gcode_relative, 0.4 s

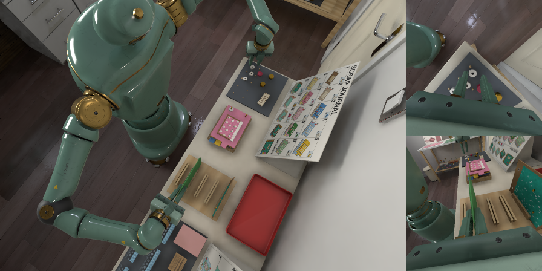R 474 -300 84, 2 87 -49, 100 0 3, 8. L 464 376 37, -1 0 -100, 87 49 0, 28. Base. Camera 577 -313 920, -16 27 -95, 87 50 0

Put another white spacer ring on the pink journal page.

T1 G91 G1 X-0.4 Y-0.1 Z10.0 A0.0 B0.0 C0.0 S0.4
T2 G91 G1 X-0.9 Y-1.7 Z-10.1
